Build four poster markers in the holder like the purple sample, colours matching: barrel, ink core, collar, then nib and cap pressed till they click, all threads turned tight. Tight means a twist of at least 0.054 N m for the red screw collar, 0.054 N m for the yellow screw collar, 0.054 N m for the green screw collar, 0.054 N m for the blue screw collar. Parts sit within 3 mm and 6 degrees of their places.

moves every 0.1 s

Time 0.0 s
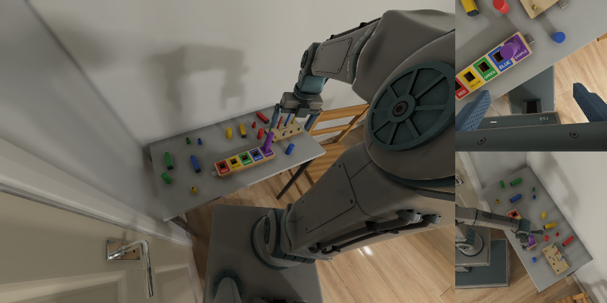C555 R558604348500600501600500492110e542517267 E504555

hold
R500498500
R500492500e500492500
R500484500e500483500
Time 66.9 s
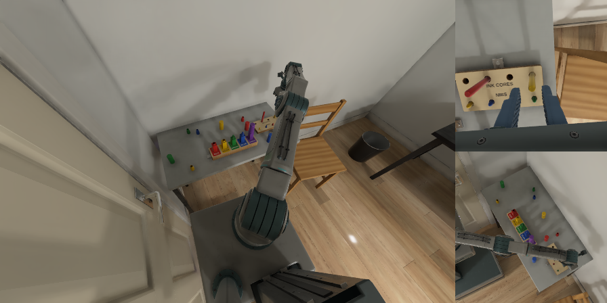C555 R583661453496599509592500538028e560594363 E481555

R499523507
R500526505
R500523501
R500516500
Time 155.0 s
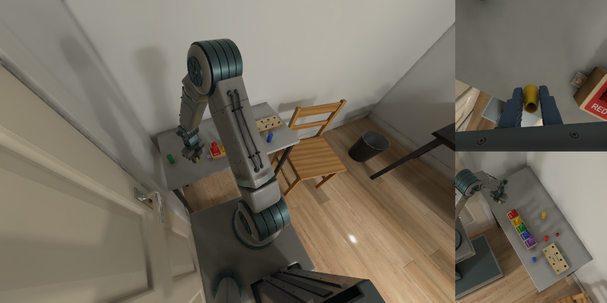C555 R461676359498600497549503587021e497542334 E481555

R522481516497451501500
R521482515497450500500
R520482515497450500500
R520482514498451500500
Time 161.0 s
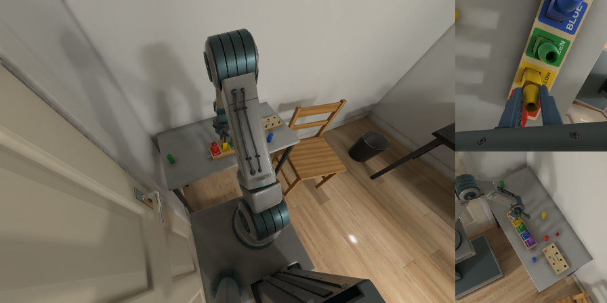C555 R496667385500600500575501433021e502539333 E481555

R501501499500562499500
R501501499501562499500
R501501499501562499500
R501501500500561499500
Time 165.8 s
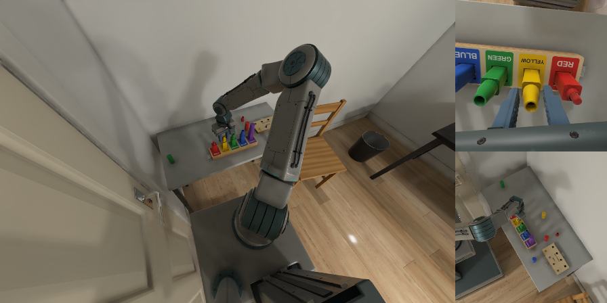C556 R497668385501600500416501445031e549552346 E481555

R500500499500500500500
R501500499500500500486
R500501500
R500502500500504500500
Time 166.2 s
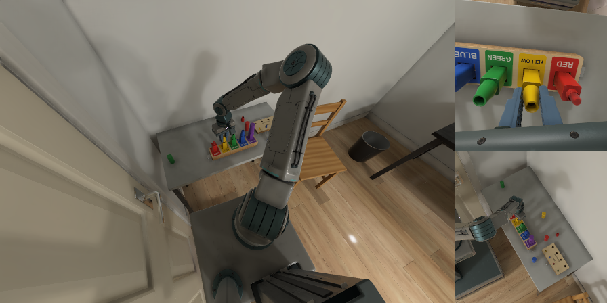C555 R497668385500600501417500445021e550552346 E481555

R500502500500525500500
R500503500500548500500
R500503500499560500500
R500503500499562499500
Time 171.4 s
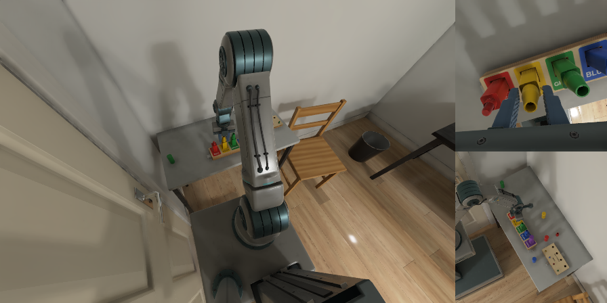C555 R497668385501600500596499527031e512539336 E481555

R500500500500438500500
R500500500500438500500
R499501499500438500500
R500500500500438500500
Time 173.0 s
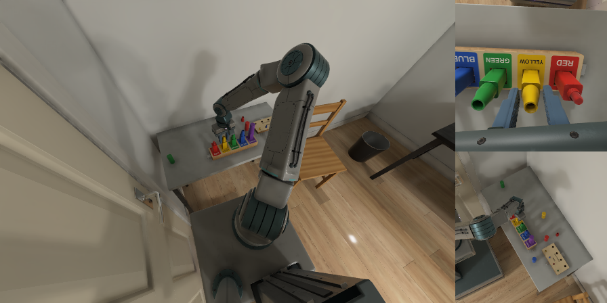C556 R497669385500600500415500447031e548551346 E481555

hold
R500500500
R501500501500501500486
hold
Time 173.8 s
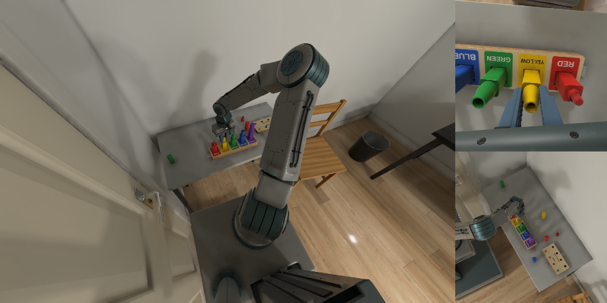C555 R497668385501600500415501447021e548551346 E481555

R500501500500546500500e486491496
R500501500500558500500
R500501500500560500500
R500501500500560500500
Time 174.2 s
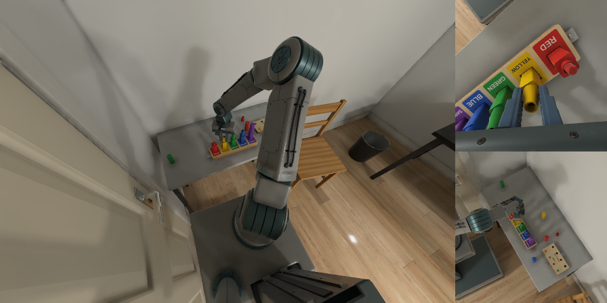C555 R497668386500600500404500528021e541547344 E481555

R500501500500560499500
R501501500500560499500
R501502500500560500500
R501502499500560500500
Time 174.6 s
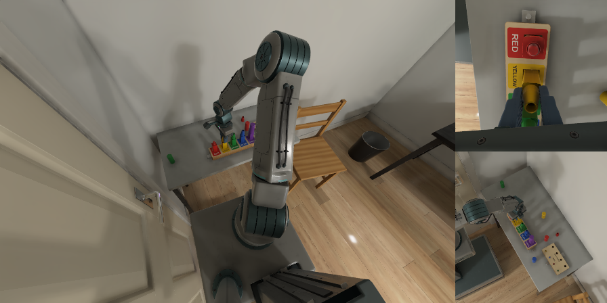C555 R497668386500600501458499591021e531543341 E481555

R501502499499561500500
R500502500499561499500
R500502500499560499500
R501502499500560499500
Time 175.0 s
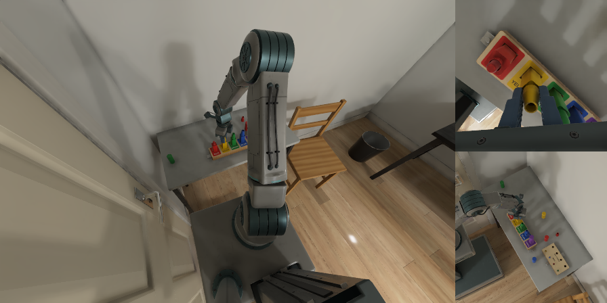C555 R497668386500600500532500595021e522541339 E481555

R501502499500560500500
R501502499500560500500
R501502500500560499500
R501502500500560499500
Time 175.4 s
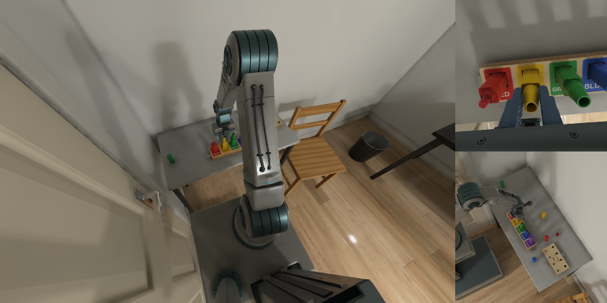C555 R497668386500600501596500527021e513539337 E481555

R501502500500560499500
R501502499500560500500
R501502499500561499500
R501502499500561499500
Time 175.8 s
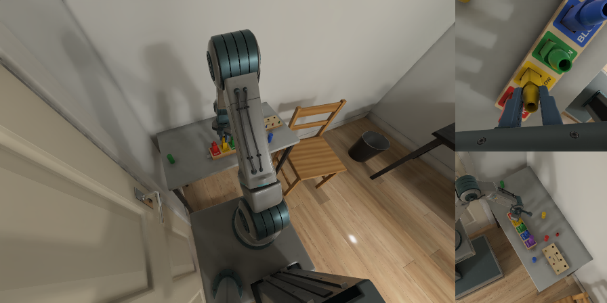C555 R496668386500600501583500444021e504540334 E481555

R501502500500560499500
R502502499500560499500e481504496
R501502499501560499500
R501502499501560500500
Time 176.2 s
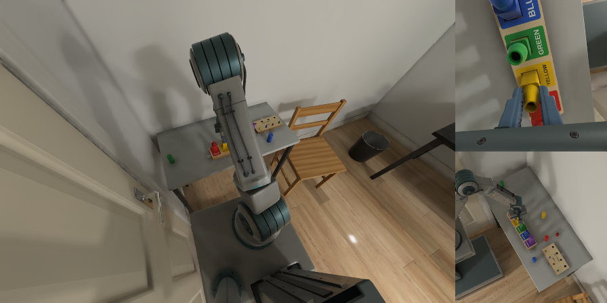C555 R497668386500600501511501401021e496541332 E481555

R501502500501560500500
R501502500500560500500
R501502500500561499500
R501502500501561499500
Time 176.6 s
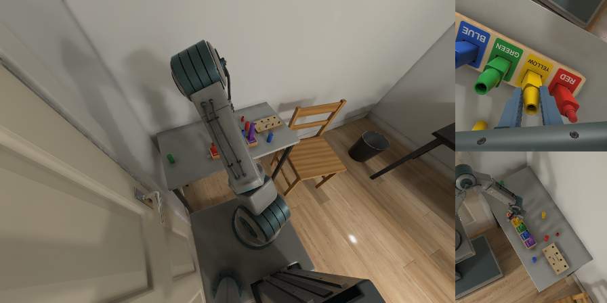C555 R497669385500600500432500427021e487544330 E481555

R501501501502557499500
R501501501501537499500
R502501501501515499500
hold
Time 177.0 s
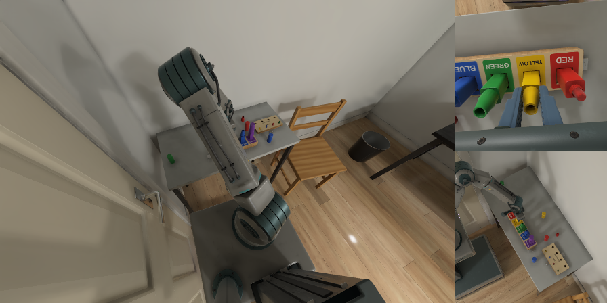C555 R497669385500600500407500462021e480546328 E481555

hold
R501501501500500499513
hold
hold
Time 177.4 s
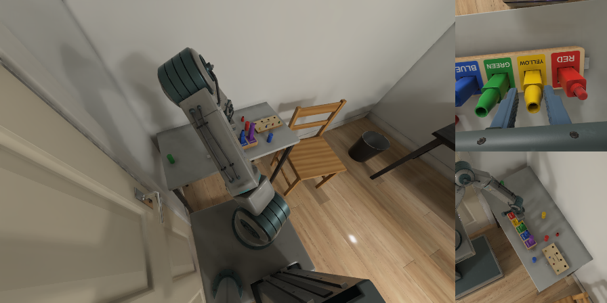C556 R497669386500600500407501463034e480546328 E481555

hold
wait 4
R500500499
hold
hold
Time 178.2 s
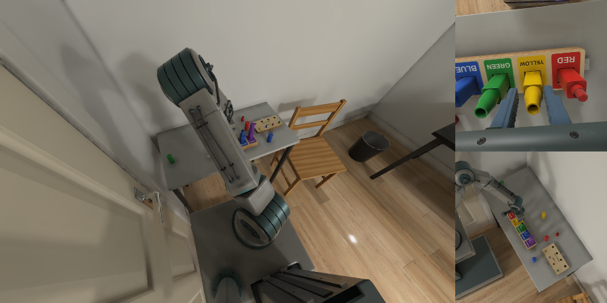C555 R497669385501600500407501462034e480546328 E481555

hold
R500489500
R501476501500497500506
R504461508500481501500
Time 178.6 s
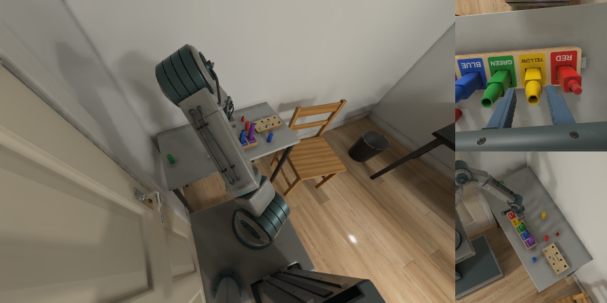C555 R497663386501600500409501459040e481544326 E481555

R508456517499464501500
R514469531499452500500
R519489539499448500500
R519506541499447501500
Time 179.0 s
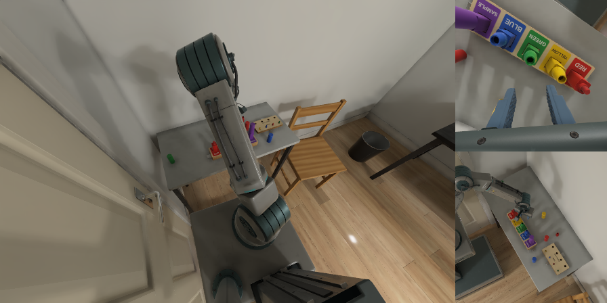C556 R503652399500600500456500410040e491540328 E481555

R519513538499447501500
R517516535500446501500
R516517533500446501500
R515518533500446501500
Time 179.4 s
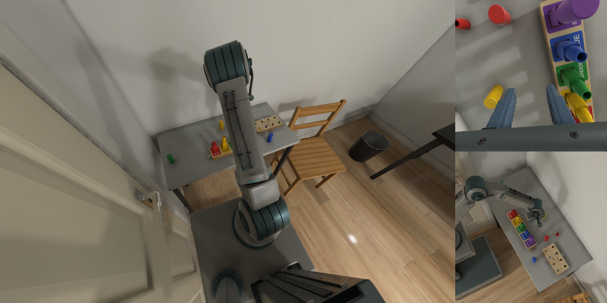C555 R510659413500600500530500405040e501548342 E481555

R516518532500446501500
R516518533500446501500
R516518533500446500500
R516519535500446500500
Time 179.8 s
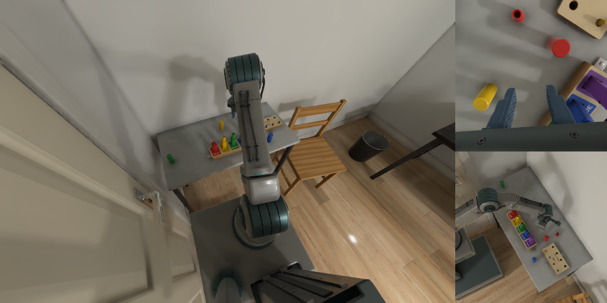C556 R517666427500600499588499453040e512558353 E481555

R517520537500447501500
R520521540500448501500
R521522541501451501500
R517520536501461501500
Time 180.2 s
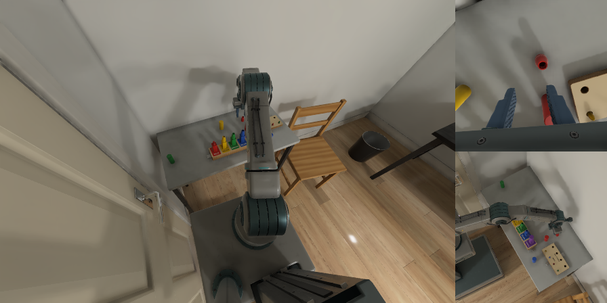C556 R524674441500600499599500516040e524576364 E481555

R513515527501475500500
R507507514501488500500
R502502505
hold
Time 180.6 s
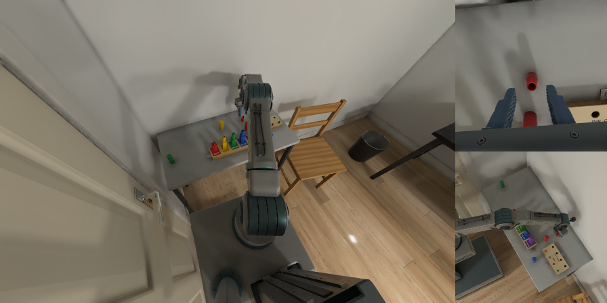C555 R528677449500600500592500539040e527586368 E481555

R499500500500500500500
hold
hold
R500507500
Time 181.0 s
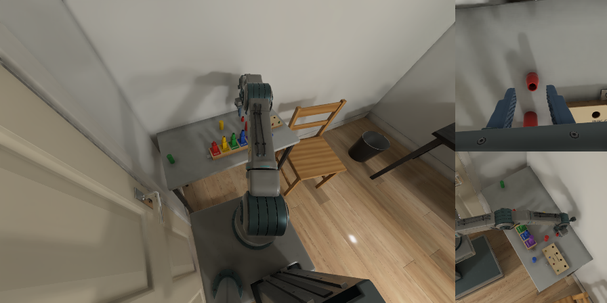C555 R527678449500600500592500539040e527586368 E481555

R501515500
R501524500
R501526500
R500523500
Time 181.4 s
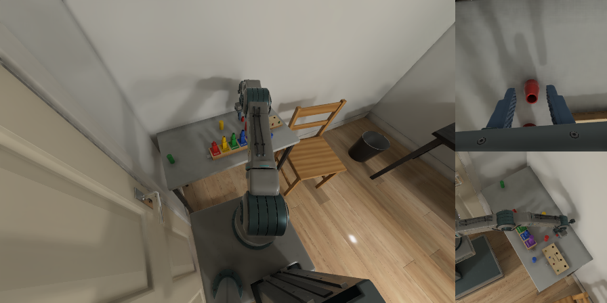C555 R528686449500600500592500539040e527592369 E481555

R500516500
R500508499
hold
R500500500
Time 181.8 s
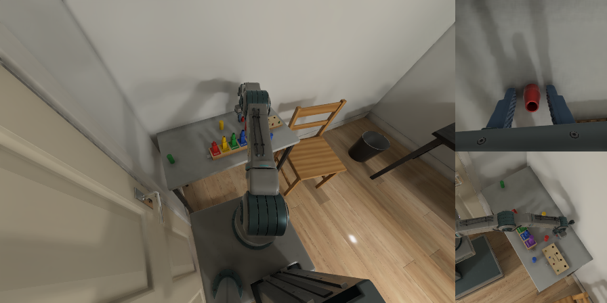C555 R528690449500600500592500539040e527595370 E481555

hold
R500500500500500500477
hold
hold
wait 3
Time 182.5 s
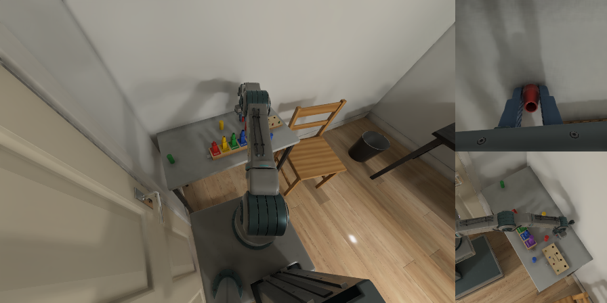C556 R528690449500600500592500539021e527595370 E481555

R500488500500496500500
R498476497500490500500
R490463486499475501500
R482460473498460502500
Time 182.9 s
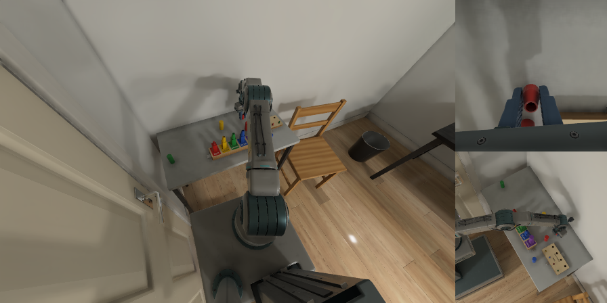C556 R526682446500600499584501554021e528586368 E481555

R477464465498451502500
R476474462497448502500
R476482462497446502500
R476486463497446501500
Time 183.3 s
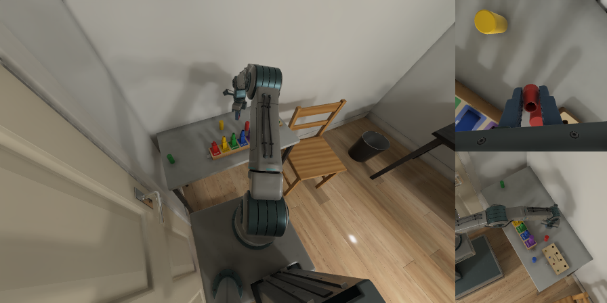C556 R517670431499600496527504596021e529567360 E481555

R478487464497447500500
R479487466497447500500
R480487468497447500500
R480488468497447499500
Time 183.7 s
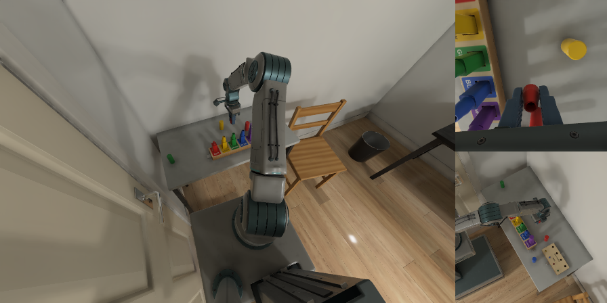C556 R509666419503600493461507592021e530557354 E481555

R480488468497447498500
R479487468498447498500
R479487468499447498500
R479487467499447498500
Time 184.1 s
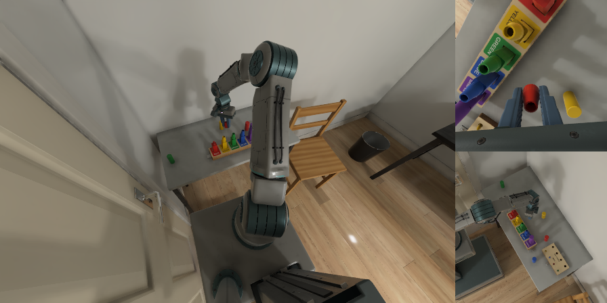C555 R499660404512599497406512531021e529549347 E481555

R477486465499448498500
R475486464500448498500
R472490460500449499500
R471496459501452499500
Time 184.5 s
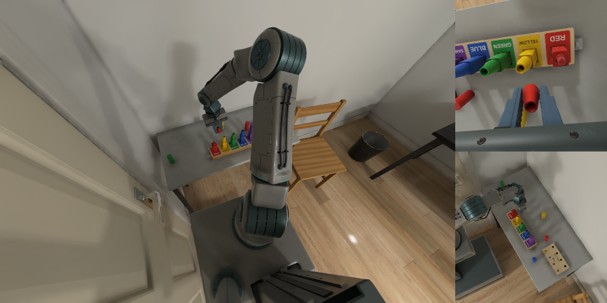C555 R490655391515599506407516466021e528540339 E481555

R478507469501464499500
R487516482500477499500
R495515493499489500500
hold
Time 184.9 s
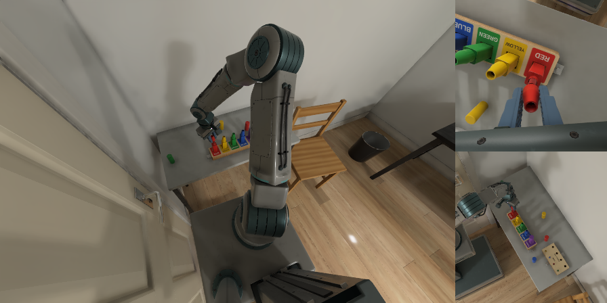C555 R483659380512598512433518428021e526539338 E481555

hold
hold
hold
hold
